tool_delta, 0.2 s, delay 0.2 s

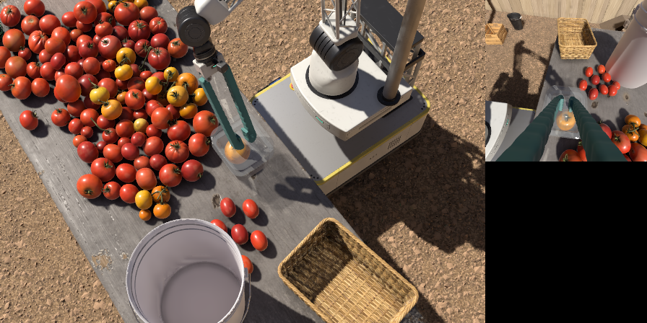R -112 1721 867, 28 87 -41, -82 -1 -57, 17. Camera 1895, -6 91 41, 100 7 0

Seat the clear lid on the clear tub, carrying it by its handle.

R488501522500500501495
